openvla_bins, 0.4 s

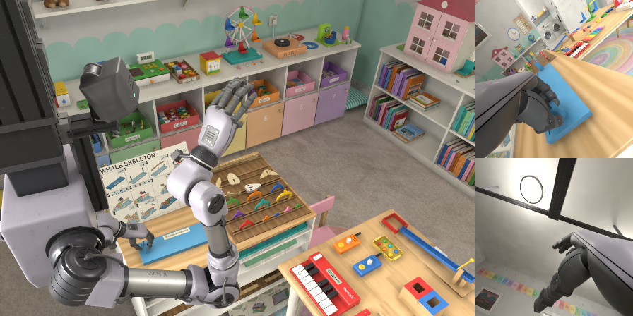R 3 -124 901, 63 -51 58, 1 -75 -66, 96, tips 15 -12 123, 26 105 124, 5 106 125, -16 106 122, -40 102 103. L -389 372 1630, 12 73 67, -93 32 -19, 20, tips 15 -29 124, 22 -64 126, 5 -64 125, -11 -40 65, -27 -38 59. Base. Camera 1388, 2 -77 -64

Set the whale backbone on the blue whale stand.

128 128 128 128 128 128 255 128 128 128 128 128 128 128 128 128 128 128 128 128 128 128 129 94 100 128 128 128 52 128 128 128 128 128 128 128 128 128 128 128 128 128 128 128 128 128 128
